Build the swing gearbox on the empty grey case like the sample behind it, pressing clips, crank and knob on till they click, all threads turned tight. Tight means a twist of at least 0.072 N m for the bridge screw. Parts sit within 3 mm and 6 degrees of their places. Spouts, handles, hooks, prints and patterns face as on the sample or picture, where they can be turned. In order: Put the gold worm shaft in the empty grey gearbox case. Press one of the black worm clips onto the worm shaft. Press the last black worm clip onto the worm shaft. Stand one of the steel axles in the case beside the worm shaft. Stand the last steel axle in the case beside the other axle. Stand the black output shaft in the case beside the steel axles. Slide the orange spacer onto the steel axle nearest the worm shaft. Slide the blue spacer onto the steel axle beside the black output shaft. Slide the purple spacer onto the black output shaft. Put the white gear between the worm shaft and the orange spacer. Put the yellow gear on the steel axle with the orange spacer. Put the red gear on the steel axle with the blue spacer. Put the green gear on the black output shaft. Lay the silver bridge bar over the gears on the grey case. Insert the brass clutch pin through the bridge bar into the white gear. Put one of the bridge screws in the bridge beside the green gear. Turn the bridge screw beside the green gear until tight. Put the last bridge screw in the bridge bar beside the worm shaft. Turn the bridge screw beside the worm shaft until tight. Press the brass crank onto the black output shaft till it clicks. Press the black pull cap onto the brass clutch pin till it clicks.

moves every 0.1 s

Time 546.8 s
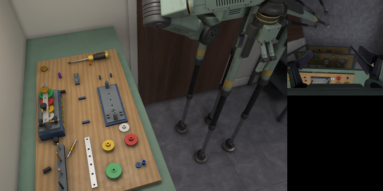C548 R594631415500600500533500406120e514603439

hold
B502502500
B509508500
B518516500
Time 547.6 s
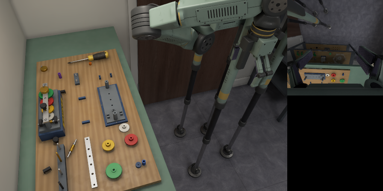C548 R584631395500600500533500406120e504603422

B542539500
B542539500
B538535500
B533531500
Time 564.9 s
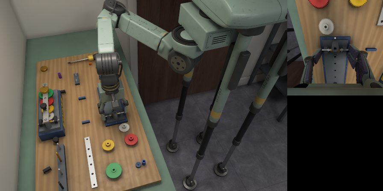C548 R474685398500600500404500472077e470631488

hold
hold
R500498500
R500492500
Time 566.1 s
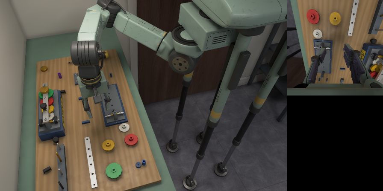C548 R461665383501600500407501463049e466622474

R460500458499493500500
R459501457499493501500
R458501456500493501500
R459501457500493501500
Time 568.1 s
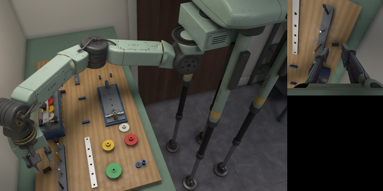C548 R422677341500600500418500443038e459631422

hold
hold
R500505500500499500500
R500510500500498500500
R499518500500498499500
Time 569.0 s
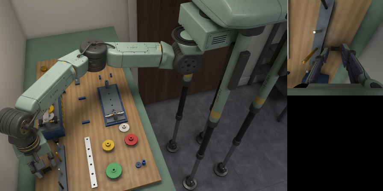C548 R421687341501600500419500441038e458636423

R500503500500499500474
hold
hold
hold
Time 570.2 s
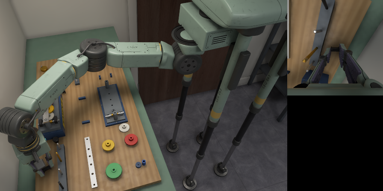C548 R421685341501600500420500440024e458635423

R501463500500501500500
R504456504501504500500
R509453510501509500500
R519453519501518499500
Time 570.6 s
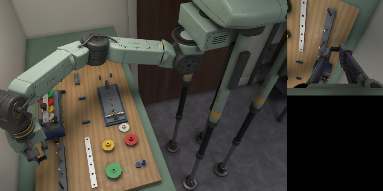C548 R422670342500600500417500444024e460626423

R528457528501526497500
R537466537501533496500
R542478542502538495500
R545490544501540494500
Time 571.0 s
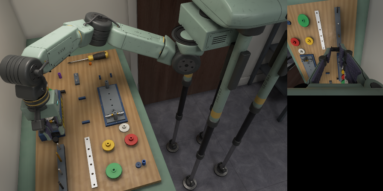C548 R437653357504600500401504487024e461617440

R546497545500542494500
R546500545499541494500
R546500544499541494500
R545504543499541495500e518503559
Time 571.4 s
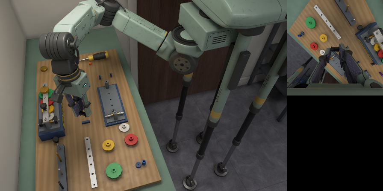C548 R456652376509599494411511545024e467612466

R546509544498541495500e521510560
R544519543497540496500e525515560
R541528540497537496500e526522557
R534536532497531497500e524524548
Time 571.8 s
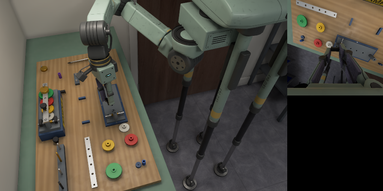C548 R474659394507599485450516585024e477618491

R524540523498523498500e521518535
R515540514499514498500e513516522
R507535506
R502526502
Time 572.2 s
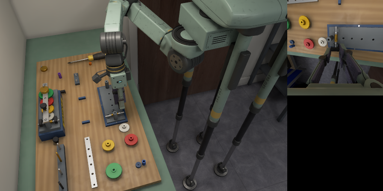C548 R481675400506598482471519594024e482625502

R500516500500501500500
R500507500
hold
hold
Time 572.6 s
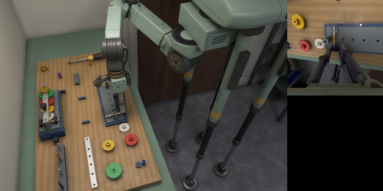C548 R481680401506598482472519594024e482626502

R501500500
R502501499
R502502499500499501500
R501503499
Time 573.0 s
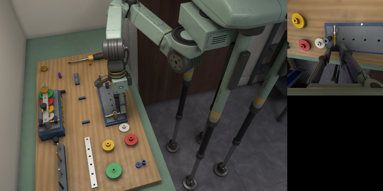C548 R482680400505598482471519594024e482626502

R501504499
R501503498501500500500
R500501498502500501500
R500500497506500502500
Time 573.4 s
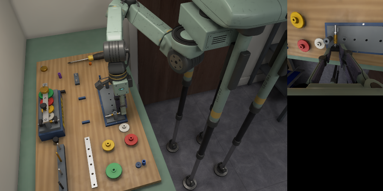C548 R482681400504599484471517594024e481625500

R501500497509501503500
R501501497511500503500e484486473
R501501498511500503500e481497474
R500502499
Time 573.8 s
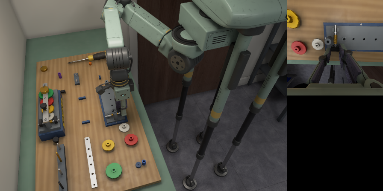C548 R483682398500600499470501596024e475620490

R500503500502500501500
hold
R500501500500500500500
hold
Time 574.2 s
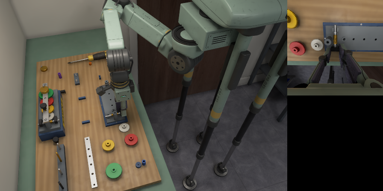C548 R483682399500600500470500596024e474620489

hold
R500502500
R500504500
R500506500
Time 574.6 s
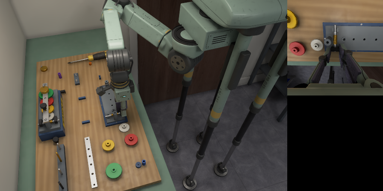C548 R483683399499600499471500596024e474620489

R500508500
R500510500
R500512500
R500514500
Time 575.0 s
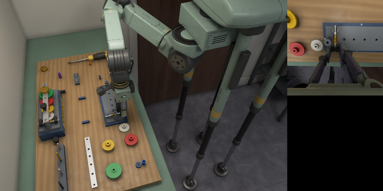C548 R482683399499600499471500596024e474620489

R500515500
R500515500
hold
hold
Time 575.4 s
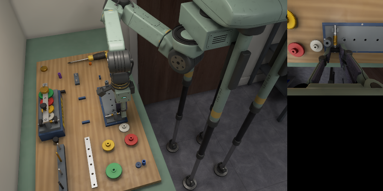C548 R482684399499600499471500596024e474621489

hold
R500507500
R500502500
R500500500
R500500500500500499510
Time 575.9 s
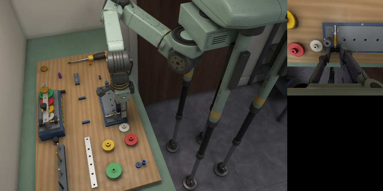C548 R482684399500600500471500596024e474621489

R500499500500500500507
hold
hold
hold
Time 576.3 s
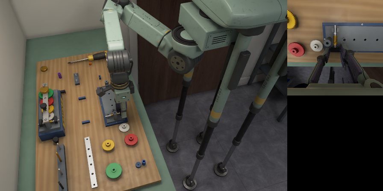C548 R482684398499600500471500596031e474620489

R500494500
R500487500
R499476501
R496470502500503500506
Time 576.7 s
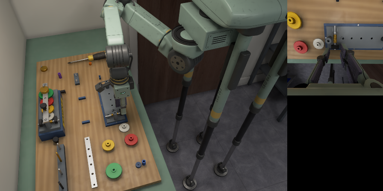C548 R482676399499600500471500596031e475618489

R488473506500509500500e508493506
R478483511500516499500
R465492517500525499500
R455498521500533500500e507510515
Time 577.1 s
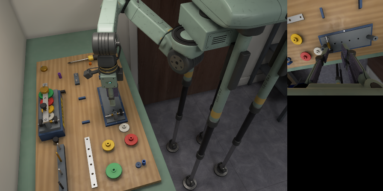C548 R471670404500600499499501600037e479616493

R448500524500538500500e505512514
R445501526500541500500e507504511
R446501527501541501500e508494505
R446501526501541501500
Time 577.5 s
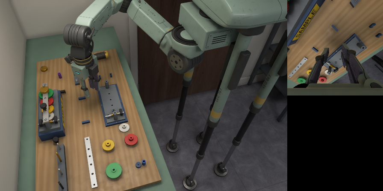C548 R448670415500600500554500584037e482618498

R445501526500541500500
R443500527500541501500e496503497
R445500526501540501500e490511495
R451502523501536501500e489509493
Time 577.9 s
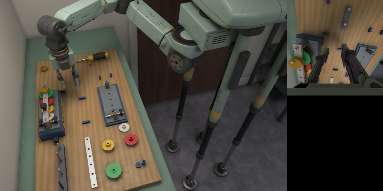C548 R428670424501600499589500546037e481619497

R460508518501530501500
R472514513500521501500
R482522507500513501500
R492527502500506501500
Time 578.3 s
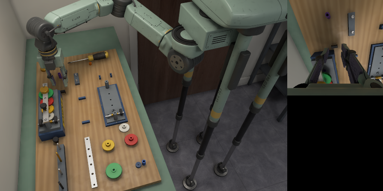C548 R415677430500600499599500513037e478622495

R498524500
R500516500
R500507500
hold
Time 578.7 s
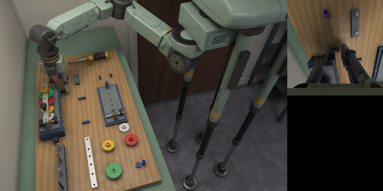C548 R414682430500600500599500513037e477625496

hold
hold
R500500500500494500500
R499500500500488500500
R499500500500486500500
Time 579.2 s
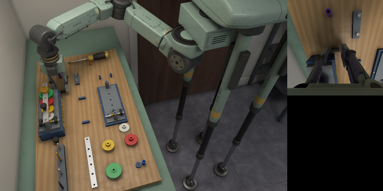C548 R414682430500600500598500521037e477625496

R499500500500487500500
R500500501500492500500
hold
R500501500500499500500
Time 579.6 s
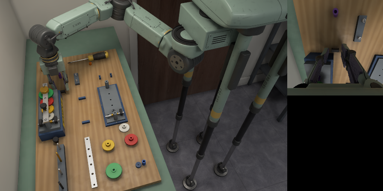C548 R414682430500600500594500533037e477626496

hold
R500500500
R500500500
R500504500500502500500
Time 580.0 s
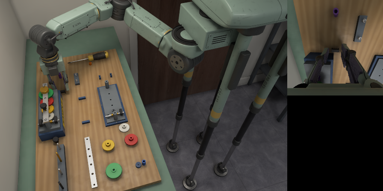C548 R414683430500600500594501533037e477626496

R500509500
R500511500500502500500
R500510500
R500506500
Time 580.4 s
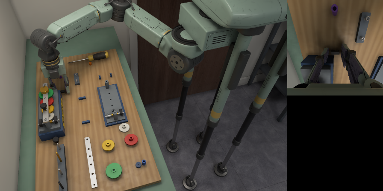C548 R414687430500600500595500531037e477628496

R500503500500500500475
hold
hold
hold
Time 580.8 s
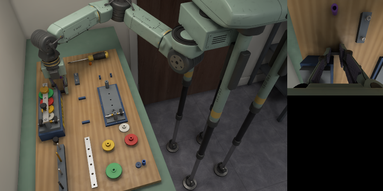C548 R414687430500600500595500531025e476628496

hold
hold
hold
hold
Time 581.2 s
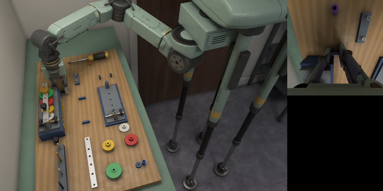C548 R414687430500600500595500531024e476628496

R500499501
R500494501
R500486500
R500474500
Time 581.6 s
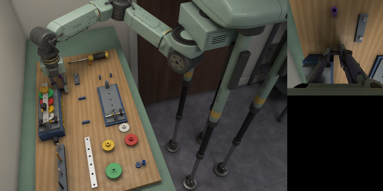C548 R414683431500600500595500531024e477627496

R501464499501499500500
R505466497500496500500
R510472492500491501500
R521485486499482502500
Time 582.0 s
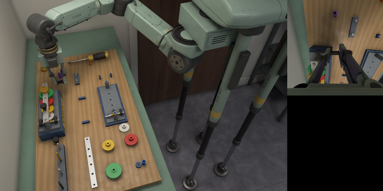C548 R417670428498600500592502540024e478620495

R531494479498473503500e505504508
R540499472497465503500
R546500467497459503500
R550500466496457502500
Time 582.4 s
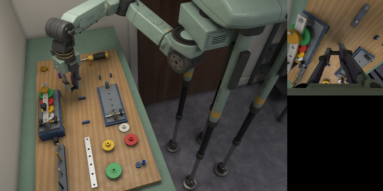C548 R435669416495600494559508580024e480622498

R552501465495456502500
R551504465494457501500
R551508465494457500500e487525495
R545516469495461499500
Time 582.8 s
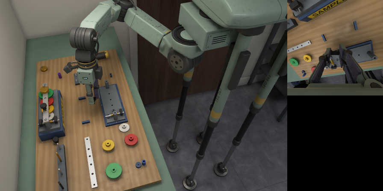C548 R456672402499599485502515599024e478630498

R537522475496468499500
R527521482497477499500
R517515489498486499500
R507507495499494499500
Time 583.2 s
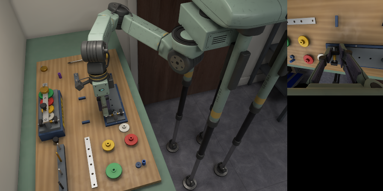C548 R466679396505598482473519594024e473638495

R502502498499498500500
hold
hold
hold
R500502500
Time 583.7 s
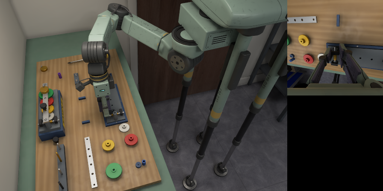C548 R466679396505598481472519594024e473638495

R500503500
R500504500
R500504500
R501503499501500500500
